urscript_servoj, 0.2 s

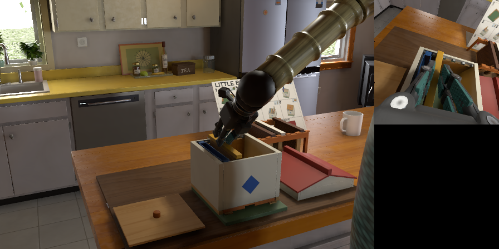R joints 125 17 59 125 63 68 115, 673 65 214, 68 0 -73, 0 -100 0, 18. Torso joints 771. Base. Camera -205 550 567, 88 -37 -30, -39 -92 -1
servoj([2.1753, 0.3032, 1.0296, 2.1756, 1.0913, 1.1930, 2.0119])
rq_move(215)
set_torso([0.771])
set_base([0.000, 0.000, 0.0000])

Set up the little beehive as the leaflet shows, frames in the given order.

servoj([2.1708, 0.3035, 1.0254, 2.1818, 1.0759, 1.1950, 2.0232])
rq_move(226)
set_base([0.000, 0.000, -0.0004])
